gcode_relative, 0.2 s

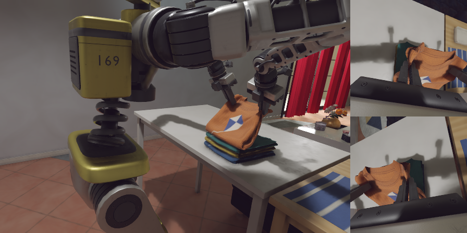R 493 -65 950, 50 27 -82, 12 -96 -25, 5. L 492 92 950, 50 -21 -84, -9 -98 19, 6. Base. Camera -197 -565 1130, 51 81 -28, 86 -51 6

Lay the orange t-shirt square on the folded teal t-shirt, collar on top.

T1 G91 G1 X10.2 Y0.0 Z-9.7 A0.0 B1.6 C0.2 S0.0
T2 G91 G1 X10.1 Y-0.1 Z-9.8 A0.2 B1.6 C-0.1 S6.3
